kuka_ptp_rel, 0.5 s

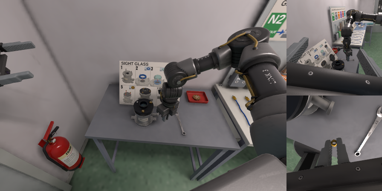R joints 104 38 -124 116 -62 -1 -31, 463 -279 91, 0 0 -100, 28 -96 0, 12. L joints 65 41 -23 92 -63 41 -131, 554 181 476, 0 -100 4, -94 -1 -34, 110. Torso joints 757. Base. Camera 128 -28 638, 69 -25 -68, -34 -94 0

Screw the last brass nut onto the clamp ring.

R: PTP_REL {A1 6.99, A2 -12.25, A3 -0.58, A4 -14.08, A5 0.58, A6 14.25, A7 -57.13}
R: GRIP(9.4)
L: PTP_REL {A1 -0.39, A2 0.08, A3 -0.02, A4 0.08, A5 0.10, A6 0.06, A7 -0.28}
SET_torso({t1 2.9})
